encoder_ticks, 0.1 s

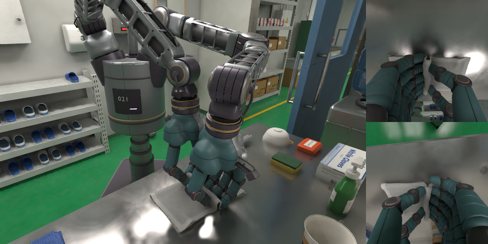R joints -32 78 10 73 -41 42 -62, 632 360 31, 8 7 -99, -64 77 1, 12, tips 0 -18 228, 37 20 232, 0 22 233, -37 20 233. L joints 58 84 78 80 -96 90 152, 714 426 31, -9 -5 -99, 64 -77 -1, 12, tips 0 18 228, 37 -19 232, 0 -22 233, -37 -19 233. Torso joints 218. Camera 1198 377 493, -91 -7 -42, -8 100 1
1685,2936,2165,2884,1587,2521,1337,12,0,-18,228,37,20,232,0,22,233,-37,20,233,2710,3007,2934,2953,953,3071,3777,12,0,18,228,37,-19,232,0,-22,233,-37,-19,233,218

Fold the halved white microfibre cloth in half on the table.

1683,2939,2160,2885,1584,2516,1340,0,0,-14,227,37,18,232,0,17,233,-37,18,233,2709,3010,2933,2947,954,3069,3772,0,0,13,226,37,-16,232,0,-17,232,-37,-16,233,218
